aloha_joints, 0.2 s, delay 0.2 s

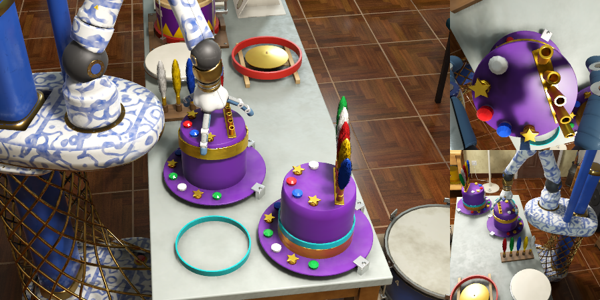R joints -50 26 -52 138 55 39 -13, 367 65 174, 1 19 -98, 84 -54 -10, 142, tips 0 -103 131, 89 52 134, -93 54 131. Torso joints 587. Base. Camera 685 -1323 1260, -16 75 -64, 98 19 -2
[-0.872, 0.453, -0.906, 2.400, 0.953, 0.679, -0.229, 1.00, 0.000, -0.103, 0.131, 0.089, 0.052, 0.134, -0.093, 0.054, 0.131, 0.587, 0.000, 0.000, 0.000]

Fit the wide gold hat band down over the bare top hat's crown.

[-0.499, 0.476, -0.783, 2.402, 1.144, 0.930, -0.633, 1.00, 0.000, -0.105, 0.130, 0.090, 0.052, 0.133, -0.090, 0.052, 0.133, 0.587, 0.000, 0.000, 0.000]
